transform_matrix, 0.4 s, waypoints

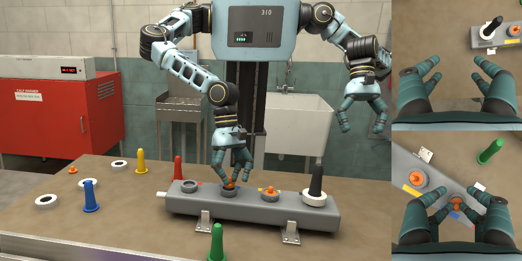R 566 -85 132, 31 13 -94, 42 -91 1, 35, tips 19 -26 131, 19 26 131, -19 11 133, -19 -13 133. L 481 260 251, 42 -4 -90, -22 -97 -6, 60, tips 19 38 131, 19 -38 131, -19 -38 131, -19 38 131. Base. Camera 1263 -133 493, -95 -7 -32, -7 100 0
right matrix: 0.853 0.420 0.309 0.566 0.399 -0.907 0.131 -0.085 0.335 0.011 -0.942 0.132; gripper: 0.035; thumb: 0.019 -0.026 0.131; index: 0.019 0.026 0.131; middle: -0.019 0.011 0.133; ring: -0.019 -0.013 0.133
left matrix: 0.878 -0.222 0.425 0.481 -0.227 -0.973 -0.040 0.260 0.422 -0.061 -0.905 0.251; gripper: 0.060; thumb: 0.019 0.038 0.131; index: 0.019 -0.038 0.131; middle: -0.019 -0.038 0.131; ring: -0.019 0.038 0.131
base: 0.000 0.000 0.000

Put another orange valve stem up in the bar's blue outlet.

right matrix: 0.853 0.420 0.308 0.566 0.399 -0.907 0.131 -0.086 0.335 0.012 -0.942 0.123; middle: -0.019 -0.001 0.128; ring: -0.019 -0.003 0.129
left matrix: 0.878 -0.222 0.425 0.481 -0.227 -0.973 -0.039 0.260 0.422 -0.063 -0.904 0.251; index: 0.019 -0.039 0.131; middle: -0.019 -0.039 0.131; ring: -0.019 0.039 0.131
